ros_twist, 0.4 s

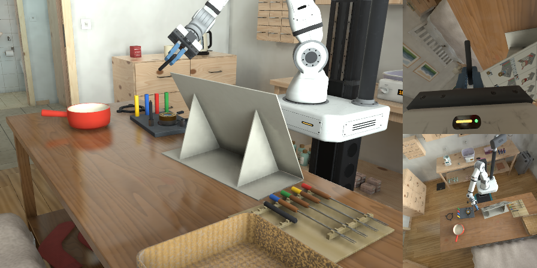R 508 -203 294, 78 31 -54, -62 35 -70, 11. Base. Camera 1126 914 449, -53 -79 -31, -83 55 1

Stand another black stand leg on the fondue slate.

twist: {linear: {x: -0.094, y: -0.218, z: -0.077}, angular: {x: 0.71, y: -0.10, z: -0.92}}
gripper: {position: 0.000}
cmd_vel: {linear: {x: 0.000, y: 0.000}, angular: {z: 0.000}}
